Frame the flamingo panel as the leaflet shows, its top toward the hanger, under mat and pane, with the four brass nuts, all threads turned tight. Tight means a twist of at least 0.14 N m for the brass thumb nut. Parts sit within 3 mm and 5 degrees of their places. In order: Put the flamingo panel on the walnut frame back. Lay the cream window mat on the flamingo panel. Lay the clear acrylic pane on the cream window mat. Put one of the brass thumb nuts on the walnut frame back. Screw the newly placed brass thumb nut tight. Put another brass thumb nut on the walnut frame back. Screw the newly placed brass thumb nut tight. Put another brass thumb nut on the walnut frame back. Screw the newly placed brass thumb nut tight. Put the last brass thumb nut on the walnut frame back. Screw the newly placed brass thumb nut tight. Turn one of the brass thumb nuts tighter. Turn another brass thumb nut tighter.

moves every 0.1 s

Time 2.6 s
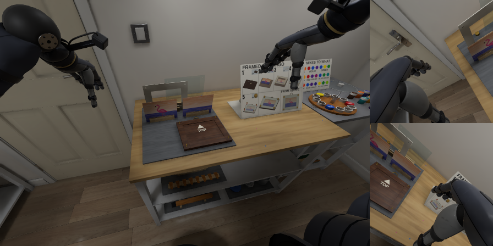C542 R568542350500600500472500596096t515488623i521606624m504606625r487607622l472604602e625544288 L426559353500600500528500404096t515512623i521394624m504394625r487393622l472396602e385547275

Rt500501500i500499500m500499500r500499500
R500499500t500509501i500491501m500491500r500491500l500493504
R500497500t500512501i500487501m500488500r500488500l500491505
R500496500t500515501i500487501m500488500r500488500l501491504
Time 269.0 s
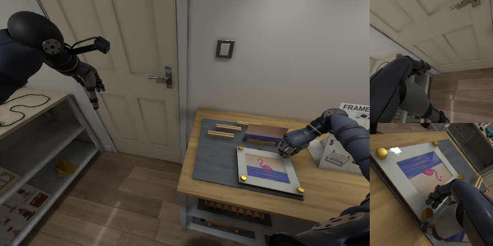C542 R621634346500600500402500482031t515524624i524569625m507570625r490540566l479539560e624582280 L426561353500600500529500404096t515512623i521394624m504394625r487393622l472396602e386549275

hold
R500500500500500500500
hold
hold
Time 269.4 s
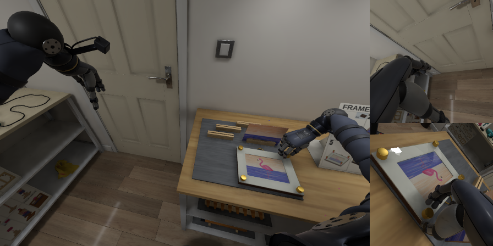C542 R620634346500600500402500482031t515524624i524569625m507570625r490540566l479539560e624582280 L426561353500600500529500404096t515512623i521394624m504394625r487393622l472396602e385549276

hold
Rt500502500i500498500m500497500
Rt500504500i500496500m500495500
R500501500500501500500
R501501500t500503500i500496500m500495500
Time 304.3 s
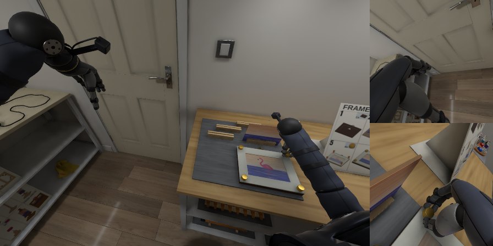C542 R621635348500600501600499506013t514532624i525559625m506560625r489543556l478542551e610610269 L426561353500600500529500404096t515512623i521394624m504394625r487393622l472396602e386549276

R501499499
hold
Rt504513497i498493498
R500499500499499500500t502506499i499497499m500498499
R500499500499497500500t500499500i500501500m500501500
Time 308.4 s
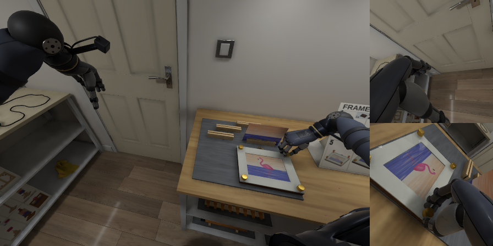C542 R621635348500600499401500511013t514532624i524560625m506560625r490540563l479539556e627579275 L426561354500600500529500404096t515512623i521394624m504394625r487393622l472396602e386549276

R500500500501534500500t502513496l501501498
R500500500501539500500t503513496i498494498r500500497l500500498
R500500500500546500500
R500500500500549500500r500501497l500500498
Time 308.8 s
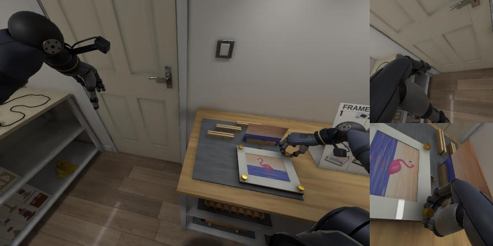C542 R621635348500600500424500565013t514532624i524560625m506560625r490540560l479539554e628586258 L426561354500600500529500404096t515512623i521394624m504394625r487393622l472396602e386549276

R500499500500549500500
R500499500500548500500e493515471
R500500500500547500500r500501498l500501499e486525481
R500500500500548500500
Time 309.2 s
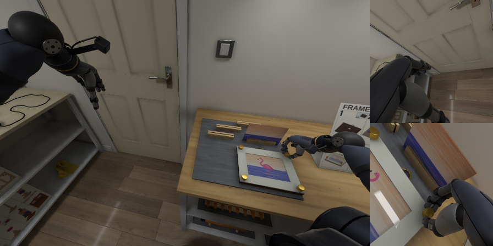C542 R621635348500600500485500599014t515532624i524560625m506560625r490541557l479540552e625594246 L426561354500600500529500404096t515512623i521394624m504394625r487393622l472396602e386549276

R500500500500549500500e487522500
R500500500500550499500i499493498m499494498r499501499l500501499
R500499500499550500500
R500500501499550500500
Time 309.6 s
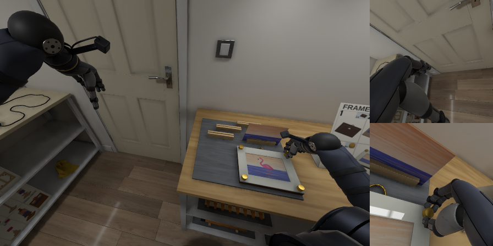C542 R621635348499600500555500584013t515532624i524560625m506560625r490542556l478541551e619603249 L426561354500600500529500404096t515512623i521394624m504394625r487393622l472396602e386549276

R500499501499548499500e493507534
R500499500499531499500
R500499500499512499500
hold
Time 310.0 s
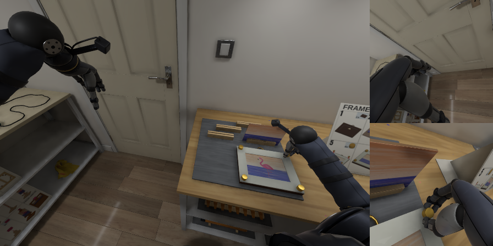C542 R621635348500600501587500550013t514532624i524560625m506560625r490542556l478541551e617606258 L426561354500600500529500404096t515512623i521394624m504394625r487393622l472396602e386549276

R501499499
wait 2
Rt503510497i499495498m500496498
Rt501503499i500498499m500499499
Rt500499500i500501500m500501500
Rt500498500i500502500m500502500
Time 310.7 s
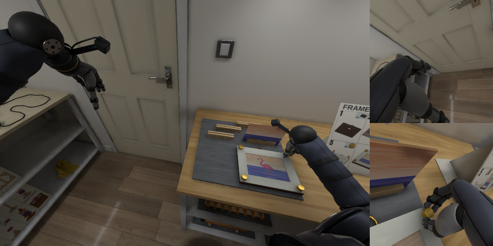C542 R621635348500600500587500550016t514530624i525561625m506561625r490542556l478541551e617606258 L426561354500600500529500404096t515512623i521394624m504394625r487393622l472396602e385549276

Rt500497500i500503500m500503500
Rt500496500i500504500m500504500
Rt500495500i499507500m500507500r500500503l500500503
Rt501497500r500499504l500499503
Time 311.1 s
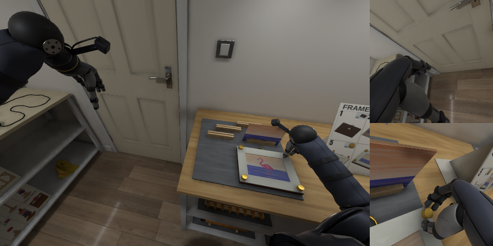C542 R621635348500600500587500550027t514525624i524567625m506567625r490542558l478541552e617606258 L426561354500600500529500404096t515512623i521394624m504394625r487393622l472396602e386549276

Rr500498507l501498506
Rm501502500r500500504l500499503
R500499500r500500504l500500503
R500493500l500500502
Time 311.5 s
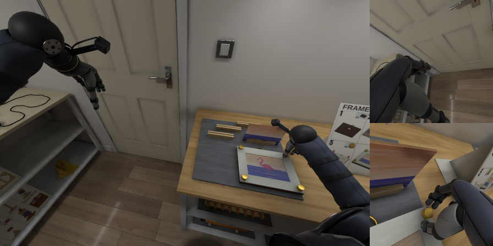C542 R621635348500600500587500550030t515524624i524569625m506570625r490541563l478540557e617606258 L426561354500600500529500404096t515512623i521394624m504394625r487393622l472396602e386549276

R500486500500499500500r500500502
R499485498500493500500r500500502l501500501
R499487496500485500500l501500501e508492486
R499489493500477501500r500499501
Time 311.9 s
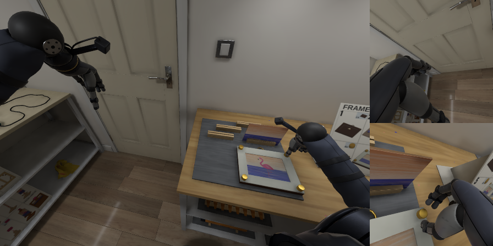C542 R621629347500600500578500563030t515524624i524569625m507570625r490541566l479540559e619603256 L426561354500600500529500404096t515512623i521394624m504394625r487393622l472396602e386549276

R499490492500472501500
R498490492500471500500l500500501
R498491493500472500500
R499493495501478500500
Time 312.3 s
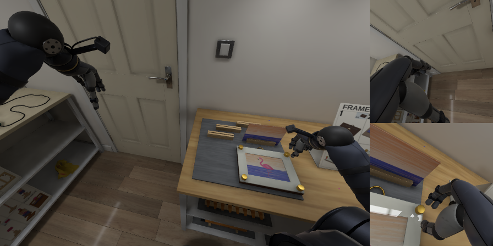C542 R620625344500600500545500589030t515524624i524569625m507570625r490540566l478539560e621601247 L426561354500600500529500404096t515512623i521394624m504394625r487393622l472396602e386549276

R500495496501486500500
R500498498500493500500
hold
R500500500
hold
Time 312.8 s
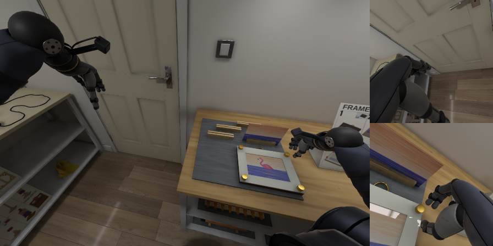C542 R620624343500600500537500593030t515524624i524569625m507570625r490540566l478539560e621600244 L426561354500600500529500404096t515512623i521394624m504394625r487393622l472396602e386549276

hold
hold
hold
R500500499
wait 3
R500497500e502495500 L500498500
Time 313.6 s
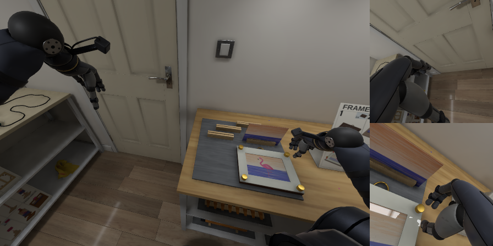C542 R620624343500600500537500593030t515524624i524569625m507570625r490540566l478539560e621601244 L426561354500600500529500404096t515512623i521394624m504394625r487393622l472396602e386549276

R500491500e502488500 L500491500e500491500
R500483500e501482500 L500482500e500483500
R500476500e500479501 L500476499e501478501
R500474500e500478502 L500475499e501477501
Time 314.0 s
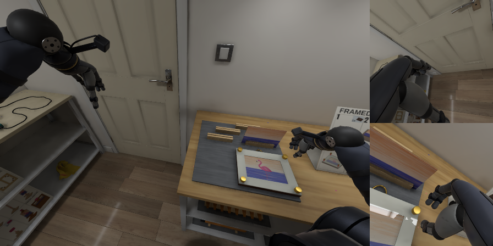C542 R620623343500600500537500593030t515524624i524569625m507570625r490540566l478539560e622600244 L426560354500600500529500404096t515512623i521394624m504394625r487393622l472396602e386549276

R500476500e500478501 L500476500e500477500
R500481500e500479499 L500481500e499480499
R500489500e499484498 L500489500e499486499
hold
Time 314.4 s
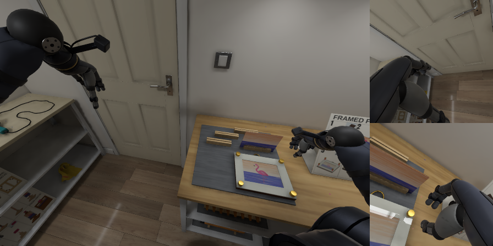C542 R620623343500600500537500593030t515524624i524569625m507570625r490540566l478539560e621600244 L427561354500600500529500404096t515512623i521394624m504394625r487393622l472396602e386549276

hold
hold
hold
hold
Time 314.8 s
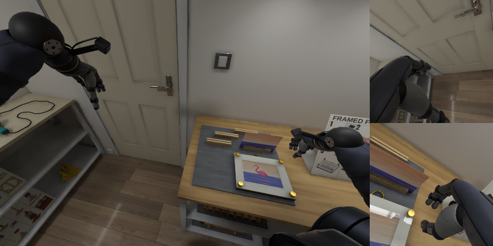C542 R621624343500600500537500593030t515524624i524569625m507570625r490540566l478539560e621600244 L426561354500600500529500404096t515512623i521394624m504394625r487393622l472396602e386550276

R499499500
B500499498
R498500501 L502500501 B500499497
R498500502500499500500 L503500502500501500500 B500499495
R497500503 L504500502 B500499493
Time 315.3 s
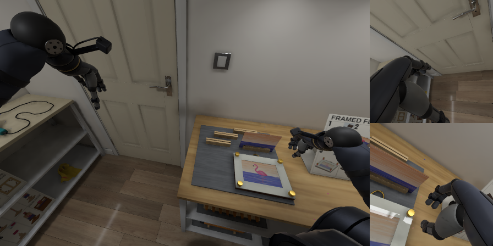C542 R620624344500600500536500593030t515524624i524569625m507570625r490540566l478539560e621600245 L427561354500600500528500404096t515512623i521394624m504394625r487393622l472396602e386550276

R496500504 L504500502 B500499491
R495500505500499500500 L504500502500501500500 B500499489
R493499506500498500500 L503499502 B499499488
R491499508500498500500 L503499502 B499499487
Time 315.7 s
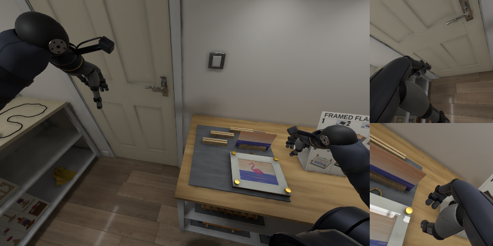C542 R618624346500600500535500594030t515524624i524569625m507570625r490540566l478539560e622599247 L429561355500600500527500404096t515512623i521394624m504394625r487393622l472396602e387549277

R489499509500498501500 L503500501 B500499485
R489500510500497501500 L504500501500501500500 B500499483
R487500512500497500500 L504500502 B500499483
R484500512500497500500 L502500502 B499499482
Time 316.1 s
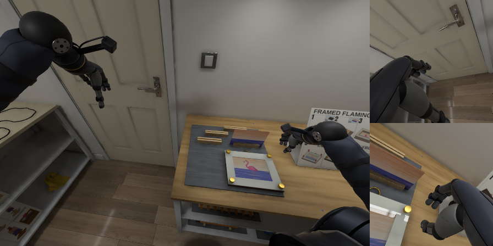C542 R612624350500600500531500595030t515524624i524569625m507570625r490540566l478539560e623598251 L430561356500600500526500403096t515512623i521394624m504394625r487393622l472396602e388549278

R483500512500496500500 L502500501 B499499481
R483500513500496500500 L502500500500501500500 B499499479
R483499513501496500500 L503500501 B500499477
R481500514501496500500 L503500502 B500499477
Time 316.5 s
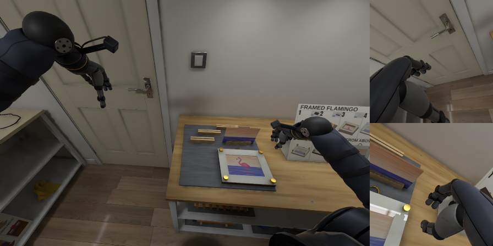C542 R605624356500600500526500597030t515524624i524569625m507570625r490540566l478539560e624595258 L431561356500600500525500403096t515512623i521394624m504394625r487393622l472396602e389549279

R479500515500496500500 B499499478
R477500516500496501500 B499499478
R476499514500495501500 L500499499 B500499475
R477499513500495500500 L502500500500501500500 B500499475
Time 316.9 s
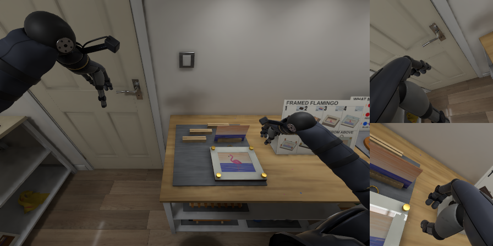C542 R595624362500600500519500598030t515524624i524569625m507570625r490540566l478539560e624592267 L432561356500600500525500403096t515512623i521394624m504394625r487393622l472396602e389549280

R477500514500495500500e495499520 B499499476
R475500515500495500500 B499499476
R474500514501495500500 L500499500 B499499475
R475499513501496500500 B500499476
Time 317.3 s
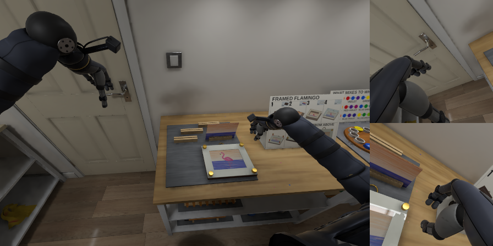C542 R585624369500600500512500599030t515524624i524569625m507570625r490540566l478539560e622592276 L432561357500600500524500403096t515512623i521394624m504394625r487393622l472396602e389549280

R474500513500496501500 B500499476
R474500513500495501500 L499500500 B499499477
R474500512500495500500 B499499477
R474499510501495500500 L499500498 B500499477
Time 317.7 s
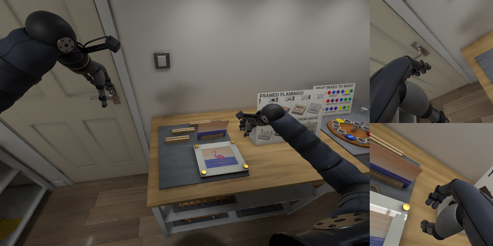C542 R574624374500600499505501600030t515524624i524569625m507570625r490540566l478539560e616595284 L432561357500600500525500403096t515512623i521394624m504394625r487393622l472396602e389549279

R475499510501495500500e487505516 L499500498 B500499478
R475500510500495500500e487504517 L498500499500499500500 B499499480
R475500510500496500500e486505516 L497500499 B499499481
R476500508500496501500 B500499482
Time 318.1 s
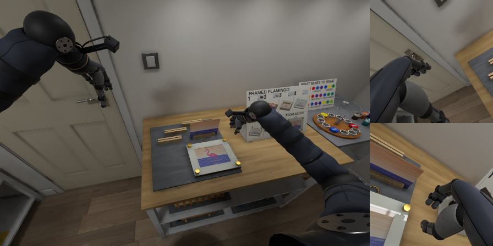C542 R562624378500600500498500600030t515524624i524569625m507570625r490540566l478539560e609598292 L431561356500600500525500403096t515512623i521394624m504394625r487393622l472396602e389549279

R479499507500496500500 L498499498 B500499483
R480500507500496500500 L498500499 B500499484
R480500506500497500500 L497500499500499500500 B499499485
R482500505501497500500 L497500498 B499499487
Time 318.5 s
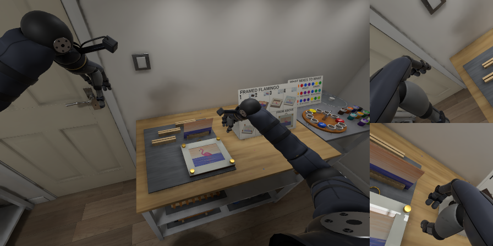C542 R554624381500600499492501600030t515524624i524569625m507570625r490540566l478539560e603600297 L431561356500600500526500403096t515512623i521394624m504394625r487393622l472396602e388549278

R483499504501497500500 L496500497 B500499489
R485499504500497500500 L496500497500499500500 B500499490
R486500504 L496500499 B500499492
R488500503500498500500 L496500499 B500499493
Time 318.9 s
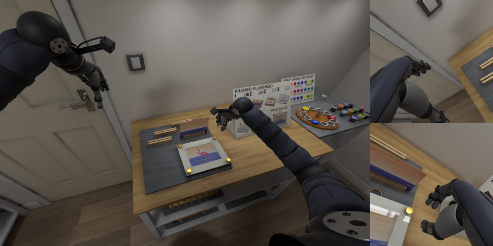C542 R547624383500600500489500599030t515524624i524569625m507570625r490540566l478539560e599601300 L429561355500600500527500404096t515512623i521394624m504394625r487393622l472396602e387549278

R490500502 L497500498500499500500 B500499495
R492500502500499501500 L497500497
R494499501500499501500 L496499497
R495500501500499500500 L496499497500499500500
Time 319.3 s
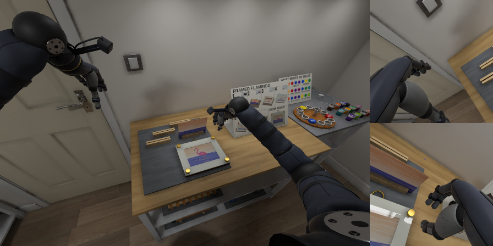C542 R543624384499600500486500599030t515524624i524569625m507570625r490540566l478539560e596602302 L427561354500600500528500404096t515512623i521394624m504394625r487393622l472396602e386550277

R497500501 L497500498
R498500500
hold
hold
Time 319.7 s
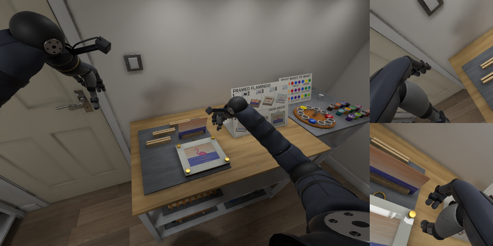C542 R542624385500600500486500599030t515524624i524569625m507570625r490540566l478539560e595602303 L427561354500600500529500404096t515512623i521394624m504394625r487393622l472396602e386550276

hold
Lt503498501i500498499 B500500500
Lt530479502i501490496m500493499r500498499
Lt555449491i503474485m500482496r499488496l498497498
Lt554423471i505467477m500469489r497480491l494491493
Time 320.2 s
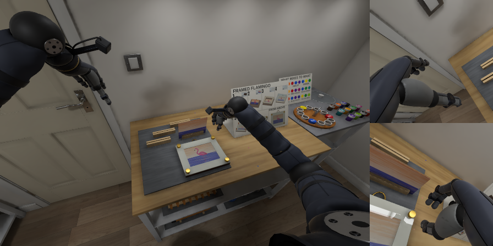C542 R542624385500600500486500599030t515524624i524569625m507570625r490540566l478539560e595602303 L427561354500600500529500404085t561479621i523377616m504380623r487385619l471395602e386550276

Lt519413454i505473478m500464480r496469480l490483485
Lt488434461i503483483m500477485r496476483l491484485
Lt479465479i501493492m500489491r498487489l494490489
Lt488489494i499500500m500495496r499499499l497498497
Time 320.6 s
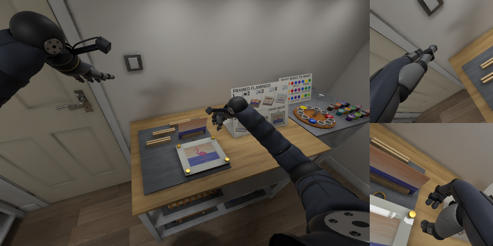C542 R542624385500600500486500599030t515524624i524569625m507570625r490540566l478539560e595602303 L427561354500600500529500404031t562400576i526359600m504350605r483358601l462380589e386550276

Lt494503504i494520517m500514510r500508506l498498498
Lt493518511i491552528m500562520r502539519l501517511
Lt484532511i493577521m501598493r505584504l509557511
Lt473541503i496565507m502583458r506587466l516577484
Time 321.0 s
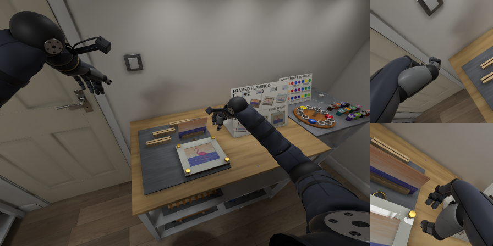C542 R542624385500600500486500599030t515524624i524569625m507570625r490540566l478539560e595602303 L427561354500600500529500404000t547423588i517425629m503435614r486427616l467423605e386550276

Lt471538493r505555450l513556460
Lt480525494i500514498l510520461
Lt490510496i501505499
Lt496505498m500501498r500500494l501500494
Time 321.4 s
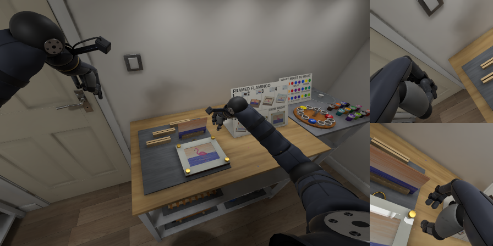C542 R542624385500600500486500599030t515524624i524569625m507570625r490540566l478539560e595602303 L427561354500600500529500404000t523454582i517449626m506457578r490460570l477461561e386550276

Lt498502499i501504499m500500496
L502503501499502500500t499502499r500500497
L507510502498507499500
L512517503497512499500
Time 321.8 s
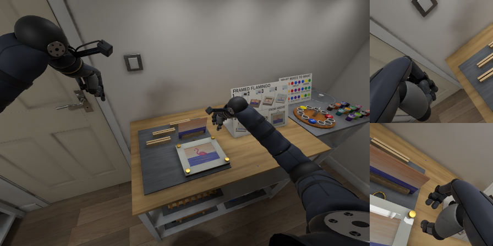C542 R542624385500600500486500599030t515524624i524569625m507570625r490540566l478539560e595602303 L429564354501600498522498402000t521456580i517452625m506457575r490460567l478461560e386551277

L516523504496516499500e504516505
L521529505495521498500e507524506
L526535505496525496500e508529506
L530539505497528494500e508531504
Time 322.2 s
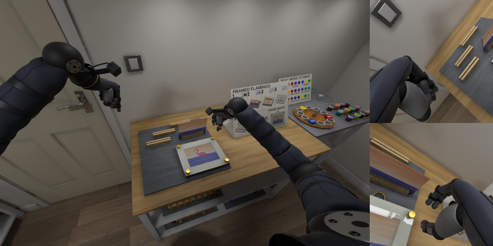C542 R542624385500600500486500599030t515524624i524569625m507570625r490540566l478539560e595602302 L439578356502600491489491401000t521456580i517452625m506457575r490460566l478461560e389560279

L533542503498530493500e510534504
L535542503501531492500e512537502
L537544502504530490500e514540500
L538543501507529488500e515542497
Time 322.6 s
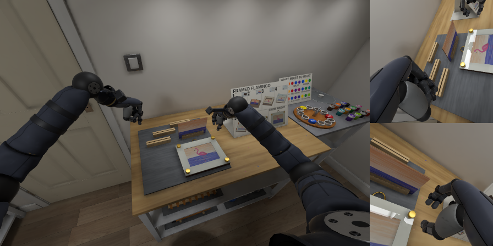C542 R542624385500600500486500599030t515524624i524569625m507570625r490540566l478539560e595602303 L455596357511599490445498416000t521456580i517452625m506457575r490460566l478461560e394576280

L537543500510527486500e516543494
L536541500512524486500e517543491
L533539500514519486500
L530536500515515486500
